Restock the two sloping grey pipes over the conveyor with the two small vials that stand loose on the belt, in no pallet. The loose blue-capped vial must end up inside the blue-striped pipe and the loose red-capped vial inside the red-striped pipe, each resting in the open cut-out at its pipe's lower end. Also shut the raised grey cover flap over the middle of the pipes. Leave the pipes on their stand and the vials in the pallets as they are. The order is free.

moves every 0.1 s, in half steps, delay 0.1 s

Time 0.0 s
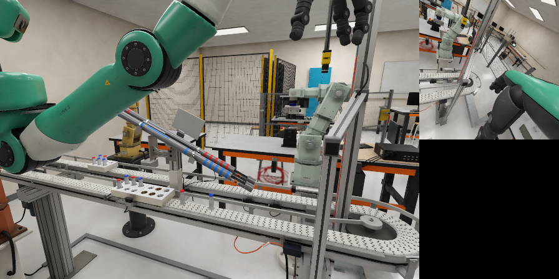C514 R559477366500600500591500540119t521486652i530630654m506630655

hold
Ri499500500m500498500
Ri497500500m500476498
Ri494500500m501446482
Ri493500499m502435454
Rm502454449
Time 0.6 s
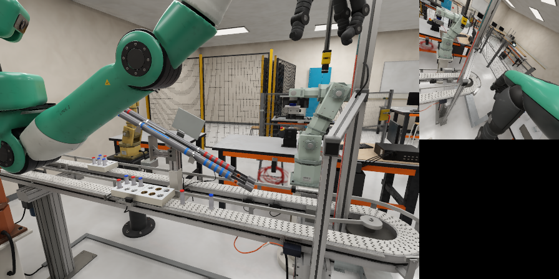C514 R559477366500600500591500540101t521486652i525629653m506586643

Rm502481465
hold
Rm500498492
Ri499499500m500500494
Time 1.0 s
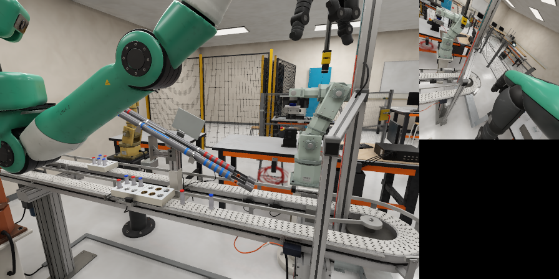C514 R559477366500600500591500540083t521486652i522626654m508555598

R503504512t500506501i500494500m500500496
R509510531500498498500t500511501i500489500
R515518552500496498500t500513501i500490500
R517522566498494496500t500513500i500490499
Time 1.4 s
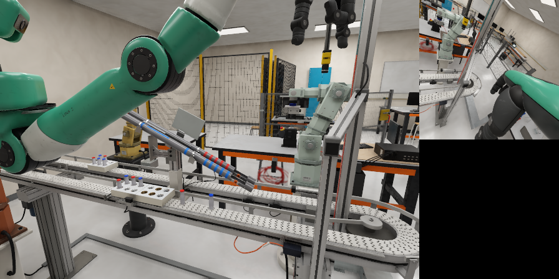C514 R560479370501600500591499541069t522495653i522615655m508554593

R516526582498492496500t500512500i500489500
R516530594500492496500t500512500i500489500
R514532600500492496500t500512500i500487500
R509532604501492494500t500511500i500488500
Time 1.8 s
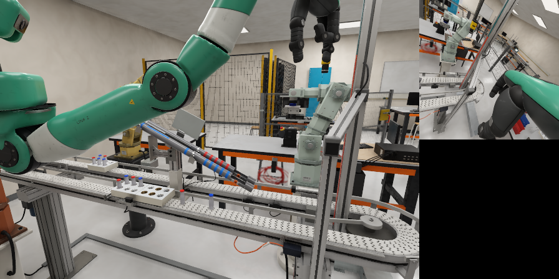C514 R564485389504600500589496546047t522510653i522602655m508554593

R505532603503492494500t500510500i501488500
R503532601502492496500t500510500i501488500
R499532602502492496500t500509500i500495500
R493532604502492496500t500510500i500496500
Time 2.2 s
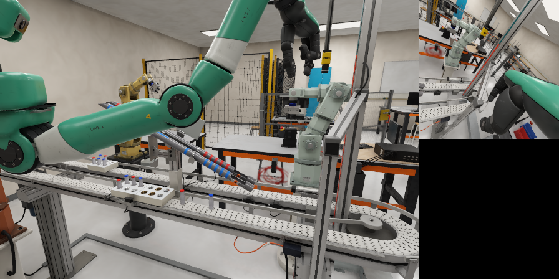C514 R565492412508600501585492551026t522523653i523586655m508554593

R489532601503492494500t500501500i500497500
R487530601503492494500t501508498i502486497m500500497
R483532601502492496500t500503500i500499500m500500501
R478532598502490496500t500507499i500496499m500500499
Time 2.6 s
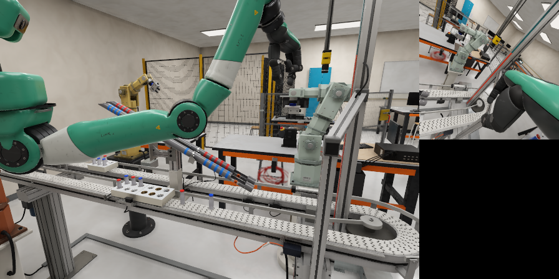C514 R563499435512599503582488556014t522531652i524577653m508554591

R476532598502490496500t501513497i502490497m500500497
R472530598505492494500t499500500i500502500m500500501
R468530597505492494500i498508502m500500502
R464532597504492496500t499493502
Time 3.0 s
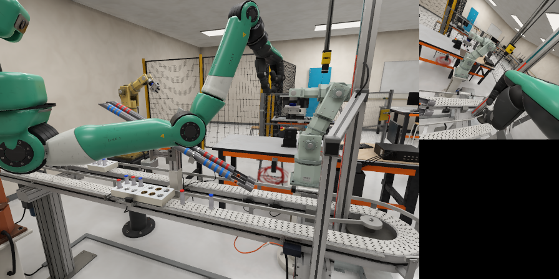C514 R557506456516598506577483561007t522538652i524576653m509554592

R462532595504492496500i499504501
R458530592504492496500
R454530592504492496500
R450530589504492496500
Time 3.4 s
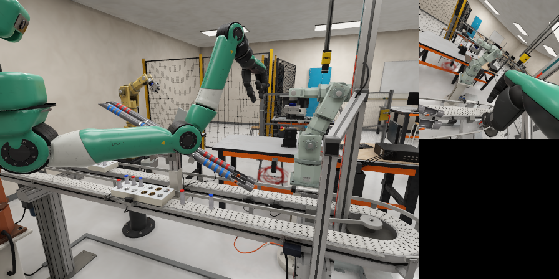C514 R547514480519598511572478565015t521533653i523583655m509554593

R447530587504490496500
R445530585504490496500
R441530584504492496500
R437530582506492497500
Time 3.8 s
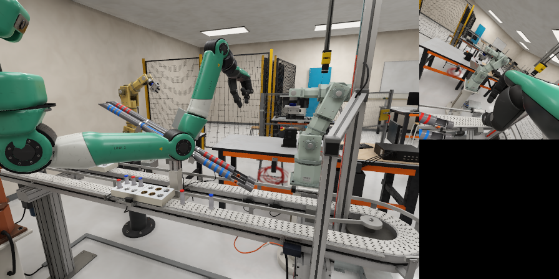C514 R536520497521597515568475569015t521533653i523583655m509554593

R435530580506490497500
R434530577506490497500
R428528575506492497500
R426528571506492499500
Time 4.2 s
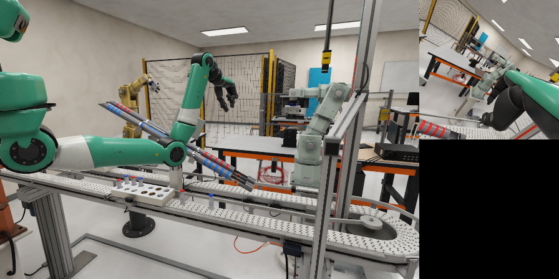C514 R520527517523595521562469572015t521533653i523583655m509554593

R424528568506490499500
R421528564506490497500
R419528560506490497500
R424526554506490499500
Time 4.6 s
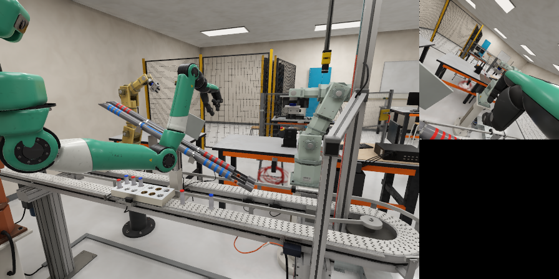C514 R502533531524593528556464575015t521533653i523583655m509554593

R431524547506492501500
R438520540506494501500
R447516531504494498500
R455512523504494498500
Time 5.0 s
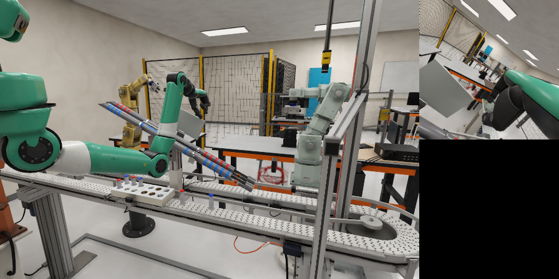C514 R488537541523592533551460576015t521533653i523583655m509554593

R472508515
R489504507
hold
hold
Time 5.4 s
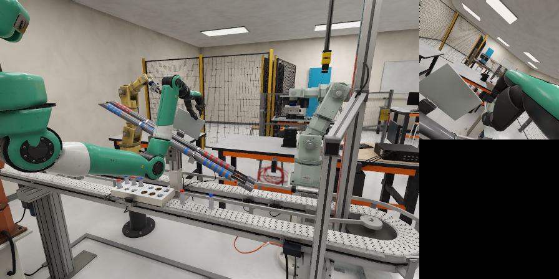C514 R484539543523591534550459576015t521533653i523583655m509554593

R500500502500498500500
R502500520500494500500
R504502541502490500500
R503504553502486500500
R502506557502484498500
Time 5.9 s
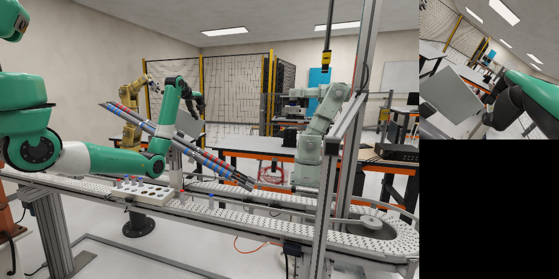C514 R485539549521591535546459579015t521533653i523583655m509554593

R498512554502484498500
R493524548502486500500
R486536535502488500500
R482546518502490498500
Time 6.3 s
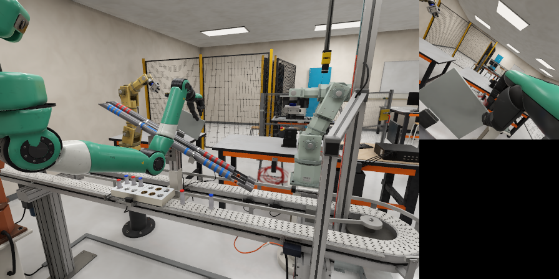C514 R484543560517591538537459583015t521533653i523583655m509554593

R476544497502494498500
R474534479504496500500
R474522463
R477512451502498500500t500498500i500502500
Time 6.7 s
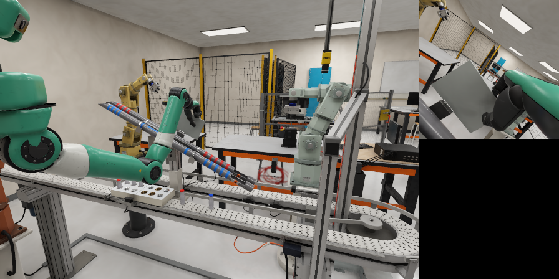C514 R478552557516590540533457584016t521533653i523584655m509554593

R473514451504500498500t500496500i499505500
R470524457504500498500t500498500i499503500
R470532463504500498500t501497500i500502500
R469538469504500498500t500497500i500501500
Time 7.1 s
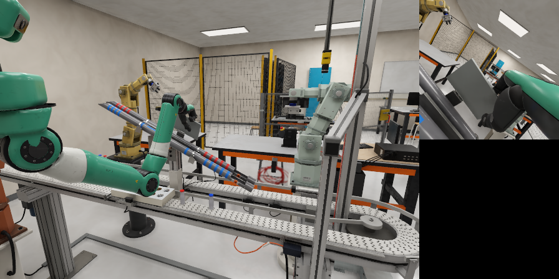C514 R473555548517588544532453582020t521530653i522588655m509554592

R468550479504498498500t500496500i500502499
R467558490502498498500t500497500i500501499
R468564499502498500500m500501504
R473550493504500498500
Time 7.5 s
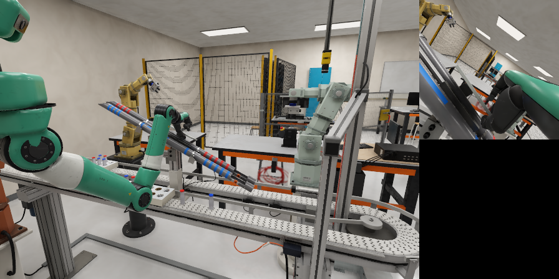C514 R465567543519585548531448580027t521525653i522591654m509554593

R475540485i500499500
R476532481
R480522476
R483516474
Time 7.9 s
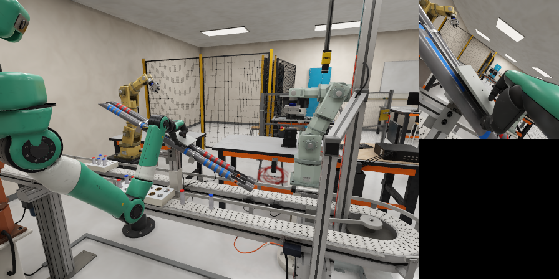C514 R460573540520585550531447579027t522525653i522590654m509554593

R485512474t500502500
R488508479t500501500
R493504489
hold
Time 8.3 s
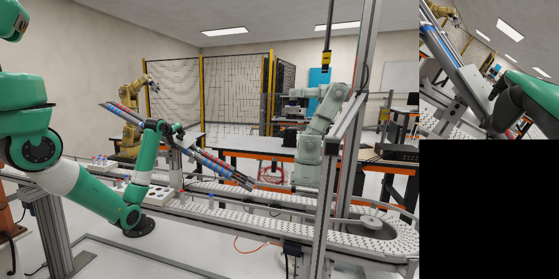C514 R457576535520585550531447579026t522526653i522590654m509554593

hold
hold
R494504477499504506500
R489510453499508510500
R487516436499514514500
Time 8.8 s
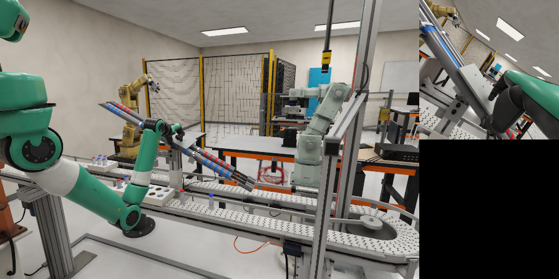C514 R457576533519585549533448579026t522526653i522590654m509554593

R487526430498518520500
R491542431496522524500
R499556438495524526500
R505568452495524526500
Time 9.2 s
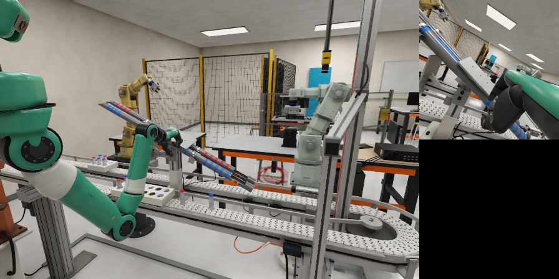C514 R454582518513588546549454574026t522526653i522590654m509554593

R512576465495526528500
R517580476495526528500
R518584482495524526500
R520584486496524524500
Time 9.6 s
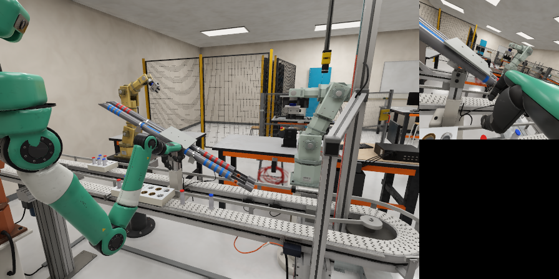C514 R456599510503591542571468563026t522526653i522590654m509554593

R519582488496524524500
R517574492498522522500
R515564495498518518500
R510554501497514514500
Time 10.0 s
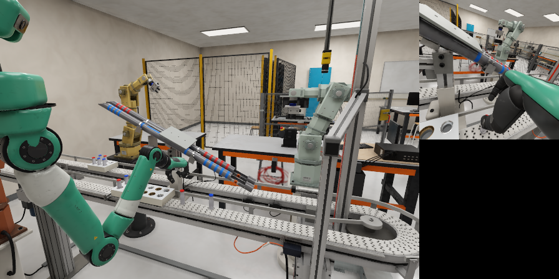C514 R459617507493591541585484550026t522526653i522590654m509554593

R507544507499510510500
R504524504500506504500
hold
R500500500500500500500
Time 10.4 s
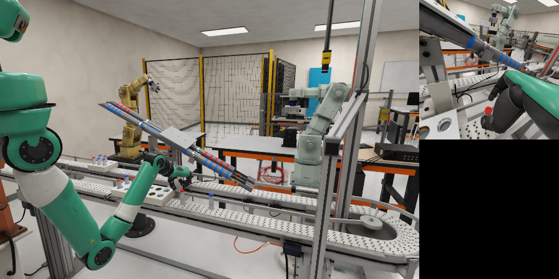C514 R461626508489591540590492543026t522526653i522590654m509554593

hold
hold
R508518503
R514538505t500502500i500499500
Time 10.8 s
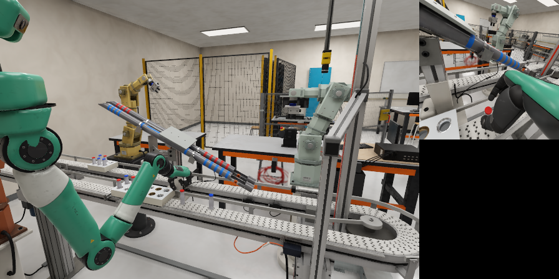C514 R461626508489591540590492543026t522526653i522590654m509554593

R510544503t500501500i500500501
R504540500t500505500i500496500m500500498
R502534500i500497500m499500500
R500528500t499500500i500499500
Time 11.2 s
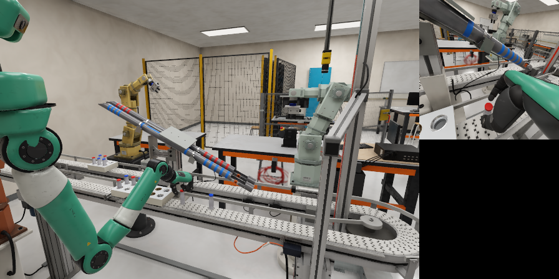C514 R463635508488591540590492543023t522528653i522589655m509554593

Rt500503499i501495499m500500499
R500504500t500501500i500498500m501500500
hold
Rt500504499i500496499m500500498
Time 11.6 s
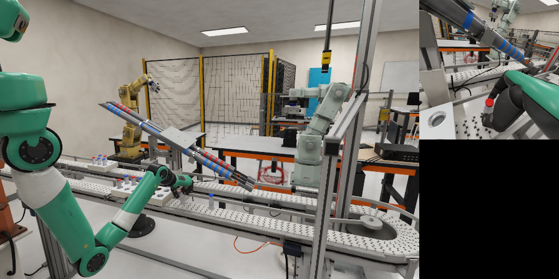C514 R463639509489591540590492543018t522531653i523585654m509554592

Rt499503500i500497500m499500501
Rt500508501i501492501
Rt500499500i500501500
Rt501506499i501494499m500500498
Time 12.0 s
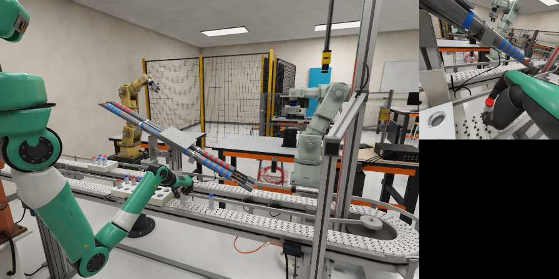C514 R463639509489591540590492543010t521537653i523580655m508554593

Rt500503500i501496500m500501500
Rt500502501i500498501
Rt500498500i500501500m500500501
Rt500503498i500497498m500500499
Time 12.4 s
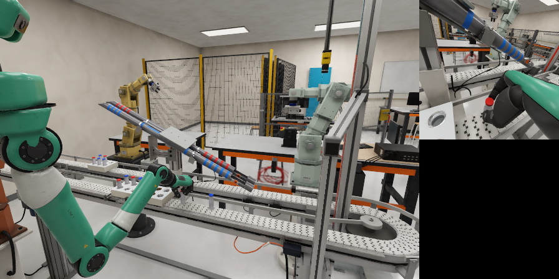C514 R463639509489591540590492543008t522538653i524578655m508555593

Rt500511497i501489497m500499496
Rt501513497i502488497
Rt501511498m500500496
Rm500500496
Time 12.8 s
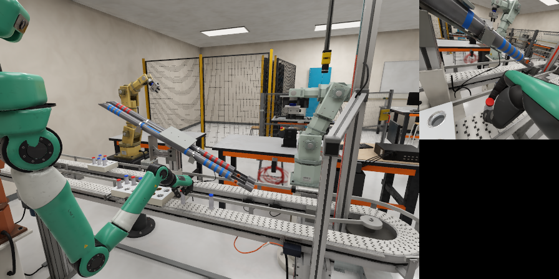C514 R463639509489591540590492543005t521540653i524576654m508554589

Ri501490497m500500496
Rm500500496
R500496500
R500476500m501500496
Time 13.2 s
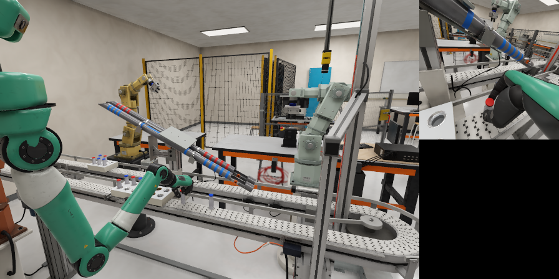C514 R463639508489591540590492543005t521540653i524576654m508554584

R504452498
R516434498498496498500t502511497m500500497
R533426495494490495500m500501498
R557430492491482493500
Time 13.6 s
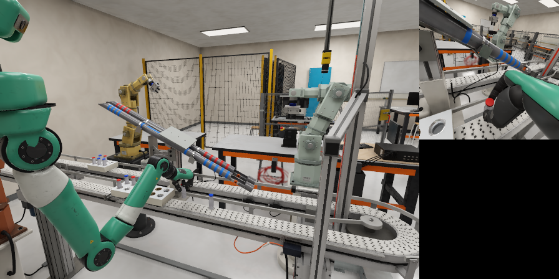C514 R466627508489591539589491545005t521540653i524576654m509554580

R578438488487476489500
R588444485485474486500
R590446485485474486500
R592448486487474487500
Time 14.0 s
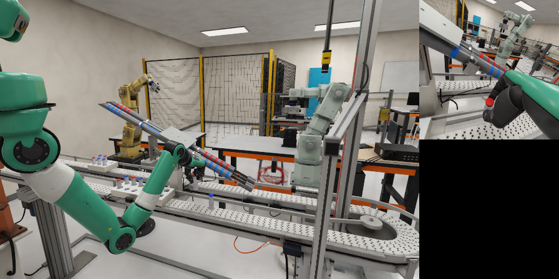C514 R483614505491595528578489561005t521540653i524576654m509555579

R590450485487472487500
R590450485485472486500
R592450488485474486500
R593454498488474485500
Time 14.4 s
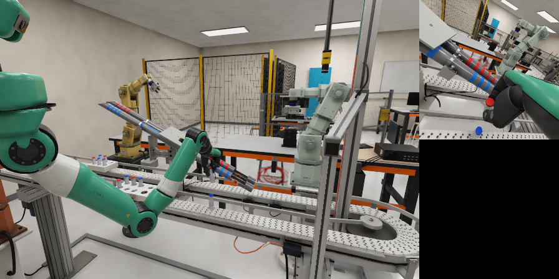C514 R503604501496599516562490578005t521540653i524576654m509555579

R591460512488472485500
R589472533486472484500
R585484553488474485500
R571496570489476487500
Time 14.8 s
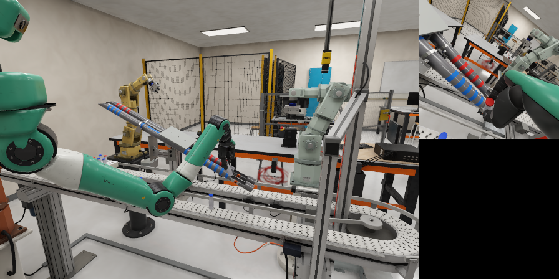C514 R523596505504600505543493590005t521540653i524576654m509555579

R558506577491480487500
R546510575493484489500
R539512566495486489500
R530510555497490492500
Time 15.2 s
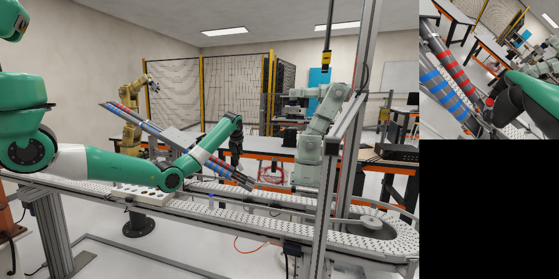C514 R536597520510599499528498596005t521540653i524576654m509555579

R522508542499492494500
R512504523501496494500
R503502508
hold
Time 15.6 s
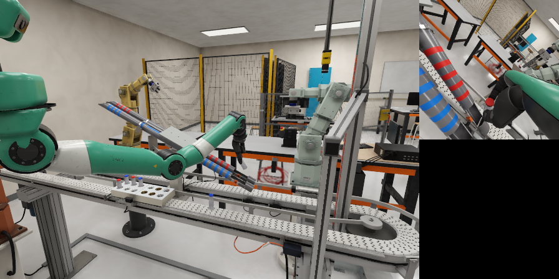C514 R541598527514599497523499597005t521540653i524576654m509555579

hold
R498520502500500498500
R498540504498500496500
R496546502496500496500
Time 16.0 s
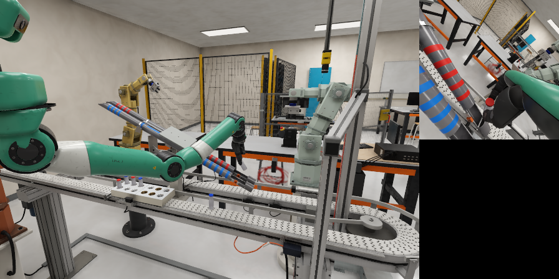C514 R540601528515599498523499597005t521540653i524576654m509555579

R496540502499500494500
R498534502499500494500
R500530500498500496500
R500522500498500496500
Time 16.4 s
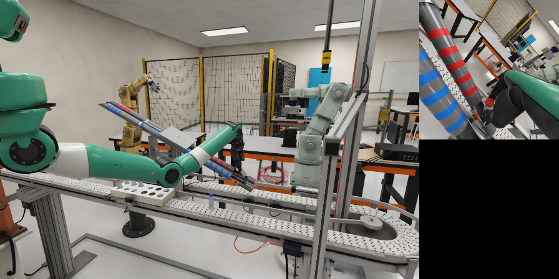C514 R540610528519598496523499597005t521540653i524576654m509555579

R500518498498500496500
R500510500
hold
R500500500
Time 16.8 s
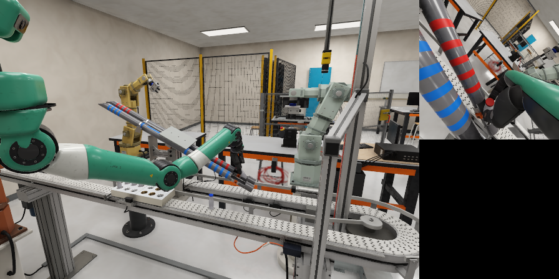C514 R540613528521598495523500597005t521540653i524576654m509555579

hold
Rt502508498i501493498
Rt500503499i500498499
Rt500499500i500501500
Ri500501500
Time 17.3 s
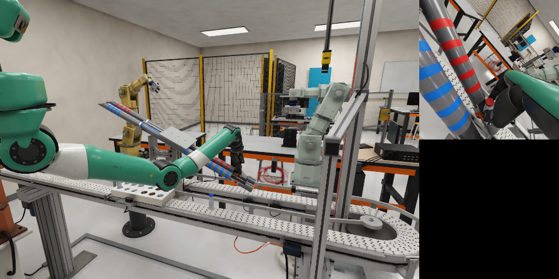C514 R540613528521598495523500597006t522539653i524577654m509555579

Rt500498500i500501500
Rt500498500i500502500
Rt500496500i499504500
Rt500496500m500500502
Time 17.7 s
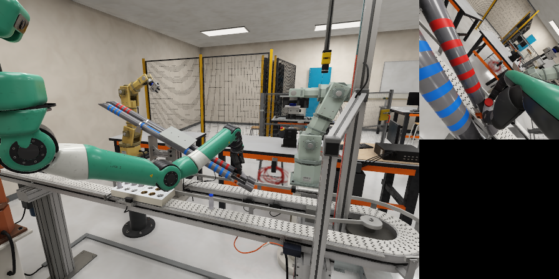C514 R540613528521598495523500597010t521537653i524579654m509555579

Rm500499507
Rt500498500i500502500m500498509
Rm500498506
Rm500499504
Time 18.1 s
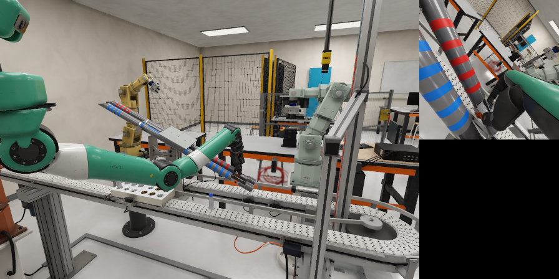C514 R540613528521598495523500597015t521533653i523583654m509553587

Rm499500503
hold
Rm500501502
R500496500t500496500i499504500m500501502
R500474498t500493500i499506500m500501502
R497454490500504500500
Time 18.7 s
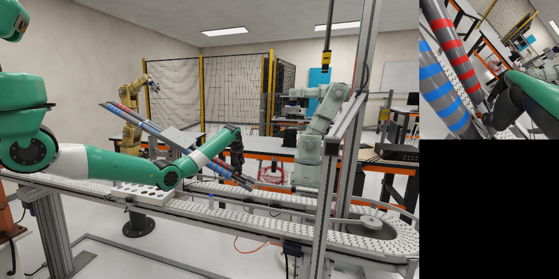C514 R540613528521598495523500597017t521532653i523585654m509554591

R486452464504510502500
R472466437509516507500
R465484414511522511500
R458502403513526511500
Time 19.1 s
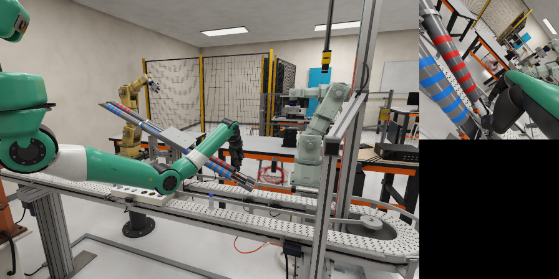C514 R537604520520598498530496595025t521526653i522590654m509554593

R455514409515530514500
R452518423514532516500
R452520441514532516500
R452520455514532516500
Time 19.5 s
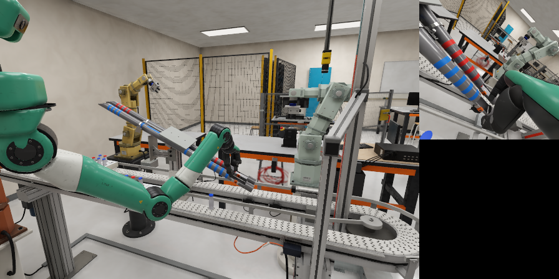C514 R526606500510599507553488584025t521526653i522590654m509554593

R453524469514532516500
R454526479514532516500
R453526487515532514500
R454526493515532514500
